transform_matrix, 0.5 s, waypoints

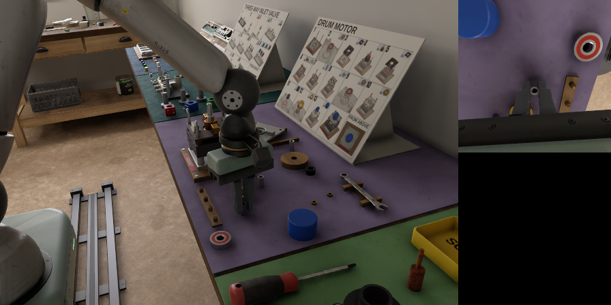R 476 -2 22, 0 0 -100, -99 -17 0, 11. Camera 300 -566 442, 24 86 -46, 95 -30 -7
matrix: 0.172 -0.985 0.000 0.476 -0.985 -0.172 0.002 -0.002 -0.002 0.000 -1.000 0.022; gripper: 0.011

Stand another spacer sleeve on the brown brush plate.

matrix: 0.172 -0.985 0.000 0.480 -0.985 -0.172 0.002 0.020 -0.002 0.000 -1.000 0.118; gripper: 0.000
